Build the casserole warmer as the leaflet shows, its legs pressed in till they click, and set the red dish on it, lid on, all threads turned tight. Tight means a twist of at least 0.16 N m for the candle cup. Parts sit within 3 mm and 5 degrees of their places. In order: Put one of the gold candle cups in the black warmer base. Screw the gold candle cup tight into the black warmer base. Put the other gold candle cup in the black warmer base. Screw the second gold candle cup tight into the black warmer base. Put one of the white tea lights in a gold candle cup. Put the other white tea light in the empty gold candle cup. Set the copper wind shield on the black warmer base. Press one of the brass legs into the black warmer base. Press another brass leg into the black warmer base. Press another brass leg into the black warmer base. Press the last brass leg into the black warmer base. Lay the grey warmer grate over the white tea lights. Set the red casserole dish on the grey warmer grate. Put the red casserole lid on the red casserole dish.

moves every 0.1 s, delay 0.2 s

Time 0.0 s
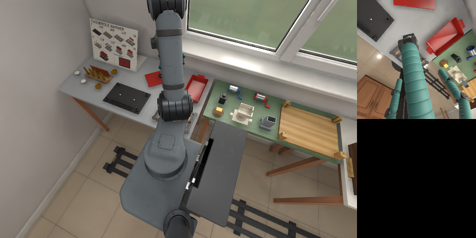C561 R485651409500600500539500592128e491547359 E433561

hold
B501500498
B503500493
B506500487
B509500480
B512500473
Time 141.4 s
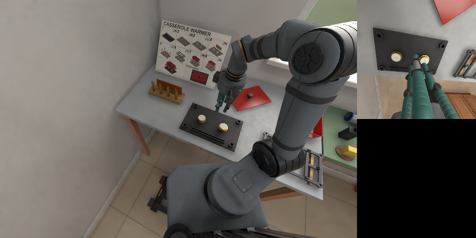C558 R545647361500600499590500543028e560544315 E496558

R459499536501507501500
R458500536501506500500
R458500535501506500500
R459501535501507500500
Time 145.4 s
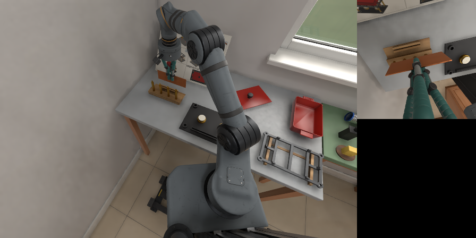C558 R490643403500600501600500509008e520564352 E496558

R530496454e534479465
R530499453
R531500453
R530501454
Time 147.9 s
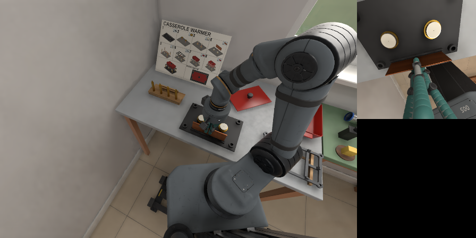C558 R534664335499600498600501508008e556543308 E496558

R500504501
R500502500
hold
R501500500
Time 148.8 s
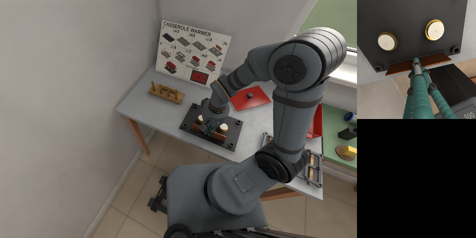C558 R534667335499600497600501508008e555546309 E496558

R500499500
hold
R500500500
hold
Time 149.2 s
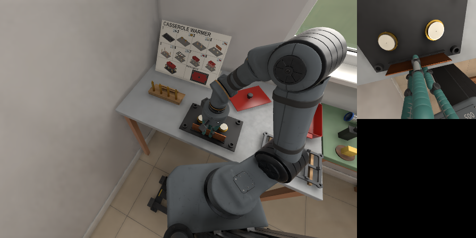C558 R534667335499600498600501508024e555545309 E496558

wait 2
R500493500
R500484501
R500474501
R500468501500499500507
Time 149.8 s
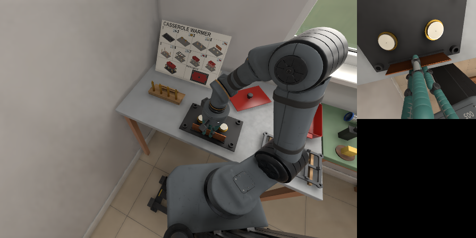C558 R534666335499600498600501508024e556545308 E496558

R498467503500498499500
R494470508500496499500
R484479522500495500500
R475488536500495500500
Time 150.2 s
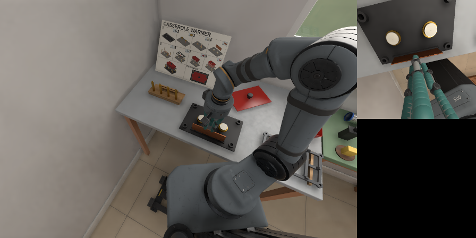C558 R534651337499600498599501510024e562541300 E496558

R471495544500495499500
R469499545500495499500
R469500545501495500500
R469501545502495500500
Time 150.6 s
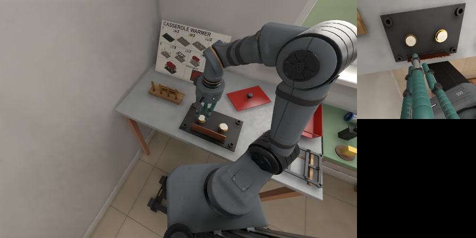C558 R525646349499600498599501517031e555543309 E496558

R469501545502495500500
R469501546501494500500
R469501545501494500500
R470501544502495500500
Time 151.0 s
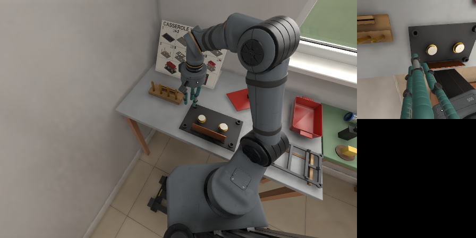C558 R509646372500600498597500525031e539551330 E496558

R473501539502496500500
R479501531502497500500
R487504520502498500500e489515513
R494506510e496510506
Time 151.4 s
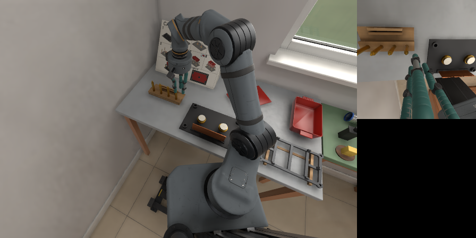C558 R497647389501600498595500532031e527559343 E496558

R498505503
R499501501501500501500
hold
hold
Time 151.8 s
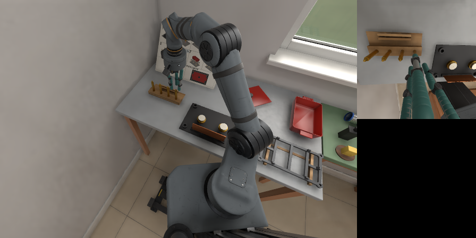C558 R495648393501600500594499533031e526561346 E496558

R500507500
R500515501
R500524501
R500528500
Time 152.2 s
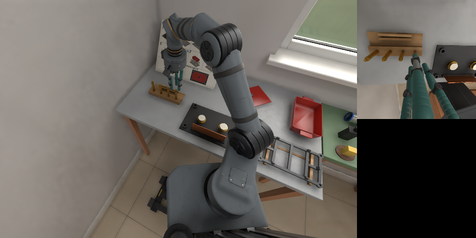C558 R495649394500600500594500533031e526562346 E496558

R500523500
R501514500501499501469
R501507500
R500502500500500500500
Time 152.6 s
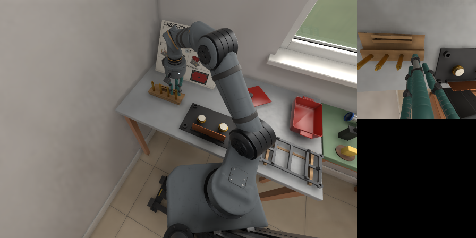C558 R495661394500600500594500534031e525566348 E496558

hold
hold
hold
hold
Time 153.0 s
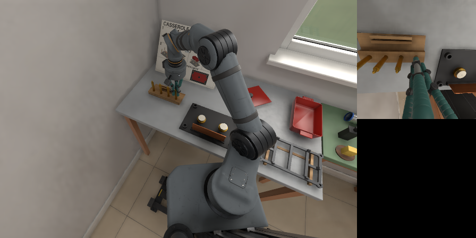C558 R495662394500600500594500534014e525566348 E496558

hold
R500493500
R500484500
R500472500
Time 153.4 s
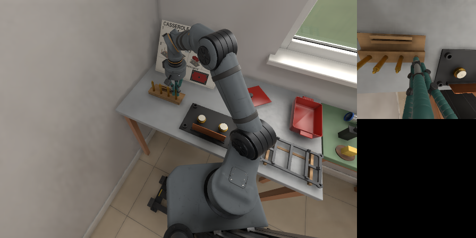C558 R495662394500600500594500534013e525566348 E496558

R502465499500499500500
R510467494500498500500
R521474488
R534484481499498500500
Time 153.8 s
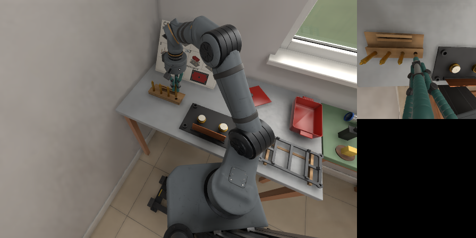C558 R495651394500600501594500535013e527561345 E496558

R544492475499497500500
R548497473
R548499472499498500500
R547500472499498499500
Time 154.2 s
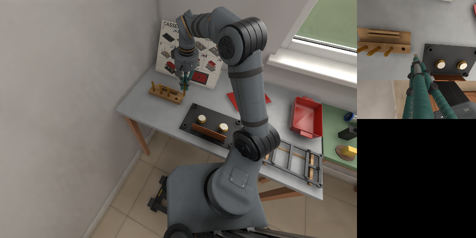C558 R511643384499600501592500538013e542551333 E496558

R545500470499498499500
R543500467499498499500
R541499463499498500500
R536499459499498500500
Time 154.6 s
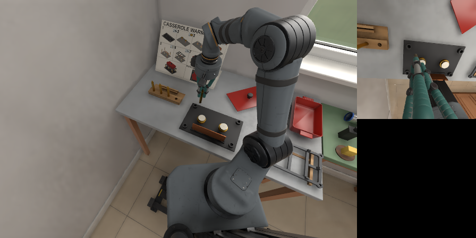C558 R532643371500600501591500541013e556545319 E496558

R532500456499498500500
R528500453499497499500
R525500452
R524500451498498500500
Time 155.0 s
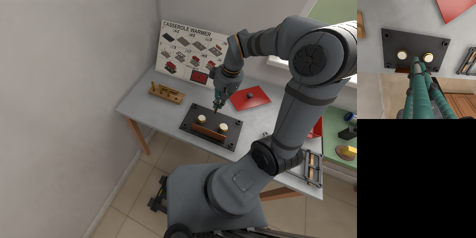C558 R547643353499600502590500544013e567540301 E496558

R524501451498498500500
R523505455499498500500
R519509461499498500500
R512517475498498500500
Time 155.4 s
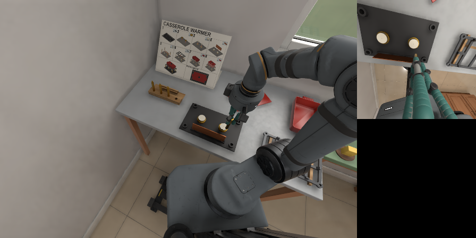C558 R557644334500600501588500547013e573539285 E496558

R506522488
R502520497499499499500e496503511
R500514499e497502508
R500507499e498502505
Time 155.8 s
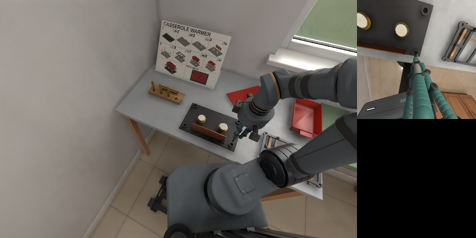C558 R563652322499600500587501549013e575539280 E496558

R500503500e498500502
hold
Re499500499
Re499500499
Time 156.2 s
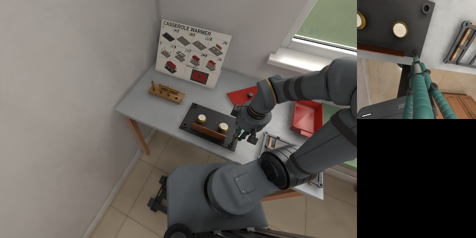C558 R563654322500600500587500550013e575539281 E496558

R500500500
hold
hold
R500502499
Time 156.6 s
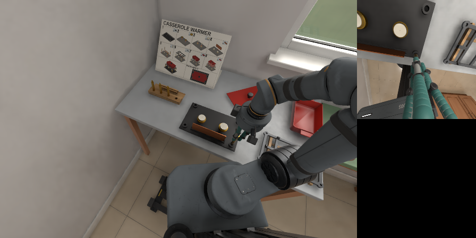C558 R563654322500600500587500550013e575539282 E496558

R501504499
R501505500
R500505500
R500505500
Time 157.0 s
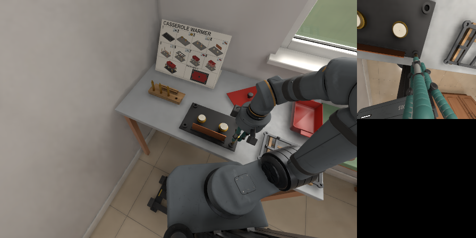C558 R563655322500600500587500550013e574539282 E496558

R500505500
R500505500
R500505500
R500505500
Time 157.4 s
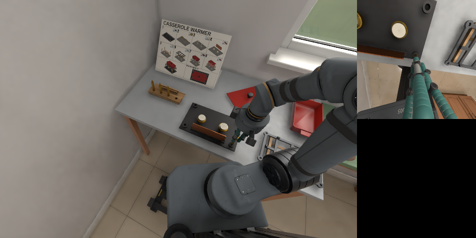C558 R563658322500600500587500550013e574539285 E496558

R500505500
R500505500e499503500
R500507500e498505502
R500508500e498504504
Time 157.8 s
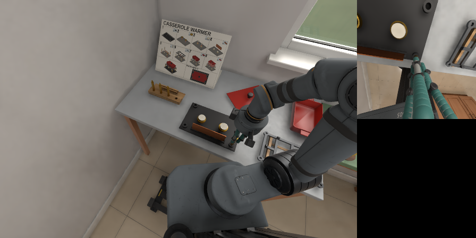C558 R563660322500600500587500550013e573540287 E496558

R500509501e498504506
R500500501
hold
hold
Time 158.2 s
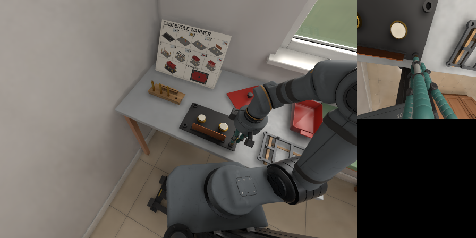C558 R563660322500600500587500550013e573541286 E496558

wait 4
R500499501
hold
hold
R500499501500500500518
R499498501
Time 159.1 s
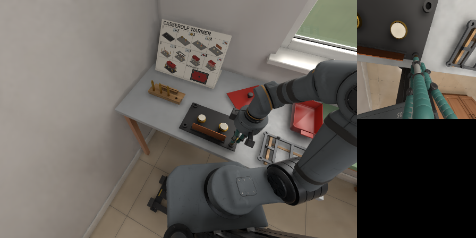C558 R563660322500600500587500550013e573541285 E496558

hold
R500500499
hold
hold
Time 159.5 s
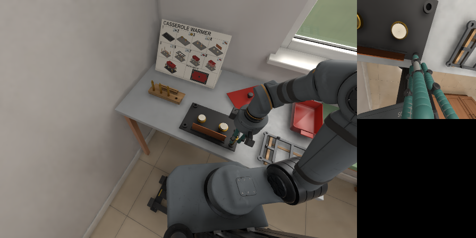C558 R563659322500600500587500550031e573541285 E496558

hold
hold
R500493500
R500485500
R500476500
